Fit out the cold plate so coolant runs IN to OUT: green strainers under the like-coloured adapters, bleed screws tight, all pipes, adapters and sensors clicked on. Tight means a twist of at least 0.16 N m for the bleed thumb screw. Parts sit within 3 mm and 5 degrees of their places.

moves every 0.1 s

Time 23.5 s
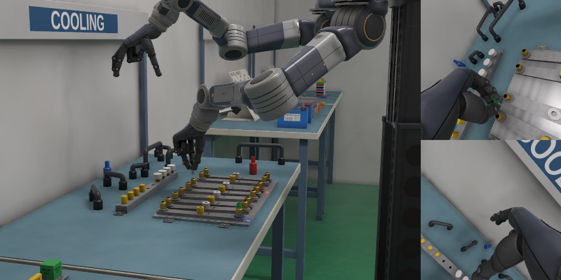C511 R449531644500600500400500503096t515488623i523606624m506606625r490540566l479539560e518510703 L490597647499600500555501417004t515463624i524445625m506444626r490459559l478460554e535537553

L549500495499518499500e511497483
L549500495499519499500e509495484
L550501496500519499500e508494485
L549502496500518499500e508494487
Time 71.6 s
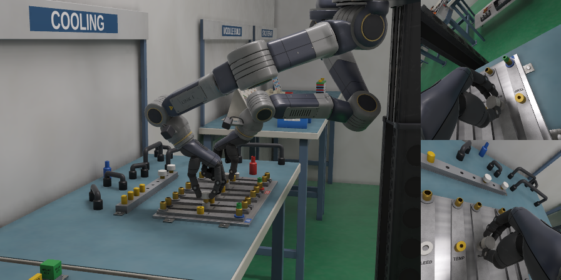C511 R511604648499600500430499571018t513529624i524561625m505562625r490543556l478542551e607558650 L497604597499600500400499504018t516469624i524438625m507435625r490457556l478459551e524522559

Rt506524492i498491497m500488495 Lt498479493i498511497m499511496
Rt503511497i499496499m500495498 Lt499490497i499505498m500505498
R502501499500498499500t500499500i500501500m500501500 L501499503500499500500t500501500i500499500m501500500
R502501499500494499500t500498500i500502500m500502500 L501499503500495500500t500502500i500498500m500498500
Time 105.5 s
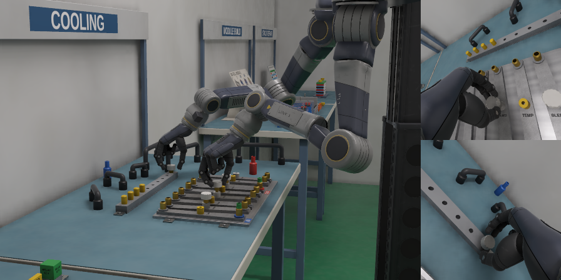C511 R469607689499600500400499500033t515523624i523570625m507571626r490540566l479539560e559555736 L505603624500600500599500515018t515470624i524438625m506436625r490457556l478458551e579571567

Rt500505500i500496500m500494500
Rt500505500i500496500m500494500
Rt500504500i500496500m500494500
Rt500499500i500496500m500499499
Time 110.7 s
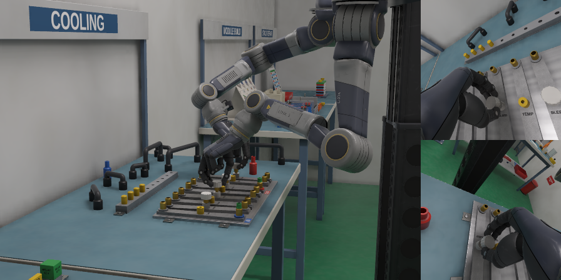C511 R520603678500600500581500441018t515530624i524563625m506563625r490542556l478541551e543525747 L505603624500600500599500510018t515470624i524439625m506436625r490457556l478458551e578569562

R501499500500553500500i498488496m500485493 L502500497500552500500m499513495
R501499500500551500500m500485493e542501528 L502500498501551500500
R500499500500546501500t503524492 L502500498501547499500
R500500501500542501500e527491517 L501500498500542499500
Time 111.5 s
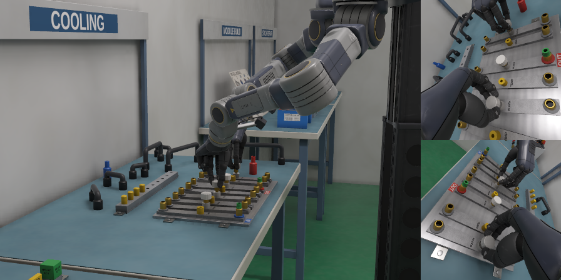C511 R520603678500600500455500411018t514530624i523562625m506563625r490543556l478541551e572528763 L505603623501600499527499404017t515470624i525440625m506436625r490457556l478458551e549531535

R502500500500536500500e550552484 L499499499500537500500
R502501500500540500500 L499499499501540500500
R502501500501544500500e549558459 L499499500501543500500
R501501500501548499500t505523492 L499499500500548500500
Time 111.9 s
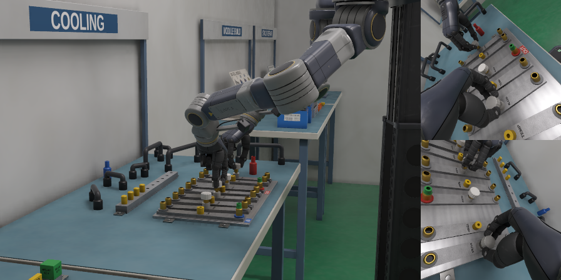C511 R520603678499600499417499444018t513530624i523562625m506563625r490543556l478541551e593551752 L505603623500600499476499403017t515470624i525440625m506436625r490457556l478458551e540532542

R500500500500551499500e516542452 L499499501500552500500t501476492e462492540
R500500500500553500500e489530461 L499499501500554499500
R500500500501555500500e480528456 L500499502500555499500
R500499500500555500500 L500499502501555500500
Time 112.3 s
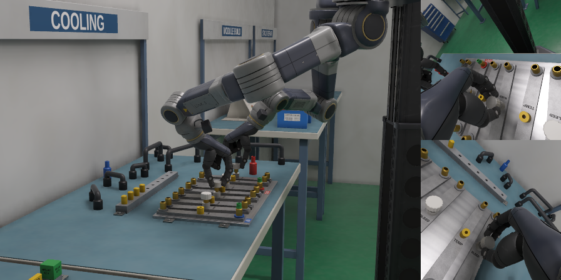C511 R519603678500600499404500528018t515528624i523561625m506562625r490543556l478541551e594566732 L505603622500600499410500456017t515470624i525440625m506436625r490457556l478458551e525528560

R501499499500551500500 L500499502501552500500e478489545
R502500499501532500500t504526491i499491497 L501498502500533499500
R502500499501512499500
L502499502500503500500
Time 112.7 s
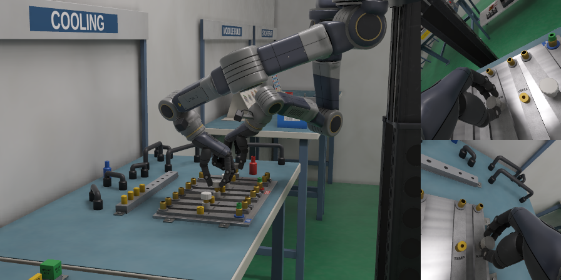C511 R519603678499600500429500571018t514528624i524561625m506562625r490543556l478541551e595574711 L504603622501600499400501504017t516470624i525440625m506436625r490457556l478458551e520525572

hold
R502499499500499500500
hold
Rt503520494i498493497m500490495 Lt500482494i498507498m500511496
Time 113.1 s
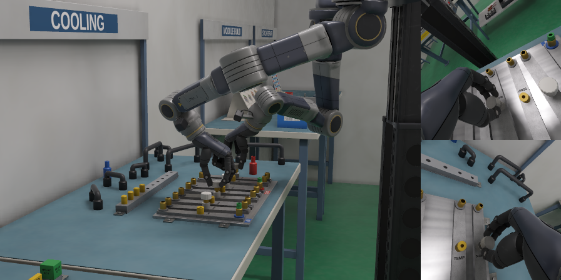C511 R520603678500600500429500570018t514528624i524562625m506562625r490543556l478541551e595574711 L504603622500600499400500505017t516470624i525439625m506436625r490457556l478458551e520525572

Rt501507498i499498499m500496498 Lt500494499i499503500m500504499
R501500499500499500500t500499500i500501500m500501500 L502499502500499500500t500501500i500499500m500499500
Rt500498500i500501500m500502500 Lt500502500i500498500m500498500
R501500500500495500500t500497500i500503500m500503500 L501499502501495500500t500503499i500497499m500497499
R501500500500476500500t500496500i500504500m500503500 L501499501501476500500t499503500i500496500m500496500
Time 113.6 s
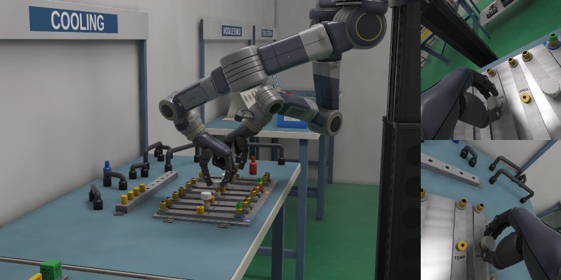C511 R520603678500600500428500569023t514526624i524564625m506565625r490543556l478541551e594574712 L505603623500600499400500503022t516473625i525437625m506434625r490457556l478458551e520525572

R501500500500456500500i500505500m500505500r500498503l500500503e492475571 L502500500500456500500t499504500i499494500r500502504l500502504e516509465
R502499501500447500500t501499500r500499503l500499503 L502499500500447500500i499494500r500501503l500501503
R503499501500445500500r500498507l501498506 L502499500500446501500i499497500r500502506l501502506e530511454
R503500500500445499500r500500504l500499504 L502499499500446501500m501500500
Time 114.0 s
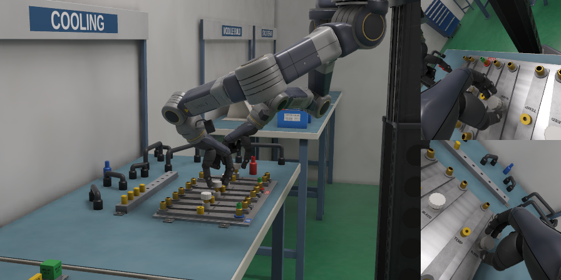C511 R520604678500600501400500501031t515524624i524569625m506570625r490541560l478540554e590558744 L505603623500600499425499434031t515477625i524430625m506430625r490458560l478460555e530529554

R502500500499446499500r500500504 L502500499500447500500r500500504l500500503e536508460
R501499500499451500500i500501500r500500502l500500502e462434543 L501500500500451500500r500500502l500500502
R500498501499456501500 L500499500500456500500t500499500r500500502l500500502
R499498501499464501500r500500502 L501499500500464500500
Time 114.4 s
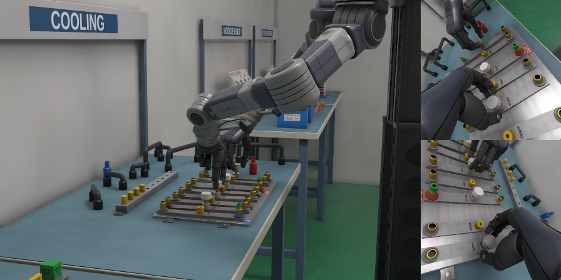C511 R521604678500600501426501433031t515524624i524570625m506570625r490541564l478540558e573530763 L505603623500600499490499401031t515477625i524430625m507430625r490459564l478461559e544531539

R498498501499478501500r500499502l501500501 L501499500501478500500r500500502e510496490
R499499500499489500500 L501499500501489501500r500501501
R501500500500493500500 L501500500500493501500r500501501
R501499500500493500500 L502500500500493500500
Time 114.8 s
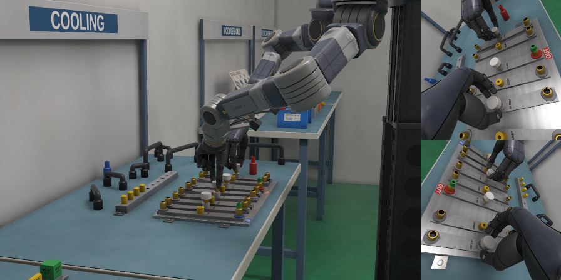C511 R520603678500600500444500417031t515524624i524570625m506570625r490540566l479540559e560513763 L505603623500600500514500401030t515476625i524430625m507430625r490460566l479461559e547530536

R501499500500493500500 L501499500500493500500
R501500500500493500500 L501499500500493500500
R501500500500493500500 L501500500500493500500e504504499
R501500500500493500500 L501500500500493500500e506507500
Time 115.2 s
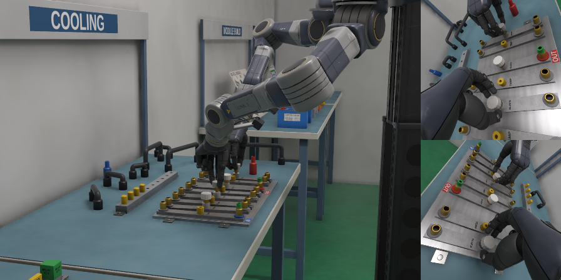C511 R520603678500600500453500412031t515524624i524570625m506570625r490540566l479540559e551503759 L505603623500600500523500403030t515476625i524430625m507430625r490460566l479461559e549531535

R502500500500493500500 L501499500500493500500e506508500
R500499500500494501500 L501499499500493500500
R498498499500494501500 L501500500500493500500
R500499499500493500500e483483482 L501500501500493500500
